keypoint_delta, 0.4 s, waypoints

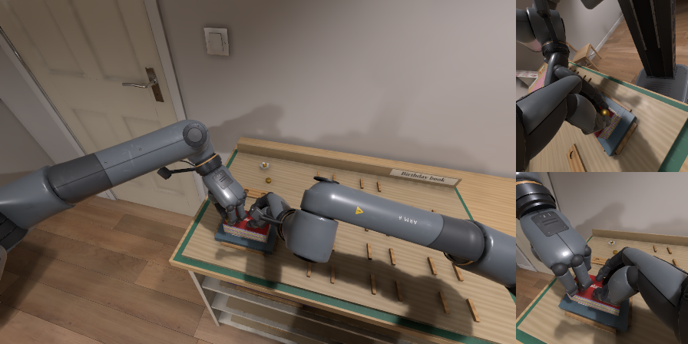R -12 465 325, -59 79 16, 26 0 96, 14, tips 17 32 124, 25 62 124, 6 62 125, -13 40 66. L -77 470 331, 1 100 1, -78 1 63, 11, tips 17 -32 123, 25 -60 125, 6 -60 124, -13 -41 58. Base. Camera 558, 0 68 73, 100 0 0

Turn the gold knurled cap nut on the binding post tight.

R500503500499499495502500504t500500500i500500500m500502501r500500501 L501499502511500493486500500t500487496i499508497m500505498r500499499
